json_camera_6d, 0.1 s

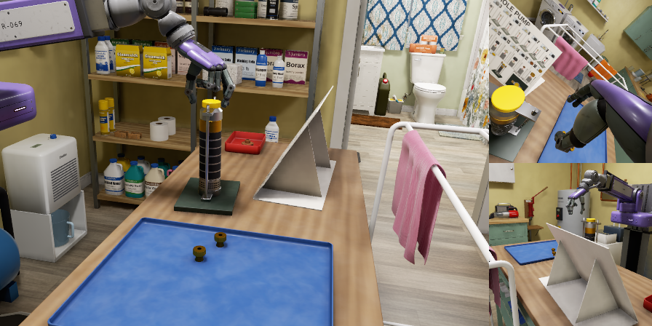R -81 -146 988, -5 94 35, 98 11 -16, 61, tips 15 10 122, 24 86 123, 6 85 123, -9 31 78, -18 32 71. Base. Camera 503, 5 -94 -34
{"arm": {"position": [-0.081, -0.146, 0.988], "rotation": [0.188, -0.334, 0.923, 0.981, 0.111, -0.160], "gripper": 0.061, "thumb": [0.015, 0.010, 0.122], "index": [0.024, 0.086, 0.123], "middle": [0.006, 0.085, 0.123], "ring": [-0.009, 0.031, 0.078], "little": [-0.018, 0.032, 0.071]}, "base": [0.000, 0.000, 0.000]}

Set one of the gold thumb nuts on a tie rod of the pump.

{"arm": {"position": [-0.082, -0.104, 0.949], "rotation": [0.239, -0.323, 0.916, 0.970, 0.121, -0.210], "gripper": 0.049, "thumb": [0.015, 0.016, 0.122], "index": [0.024, 0.081, 0.123], "middle": [0.006, 0.080, 0.123], "ring": [-0.009, 0.031, 0.078], "little": [-0.018, 0.033, 0.071]}, "base": [0.000, 0.000, 0.000]}
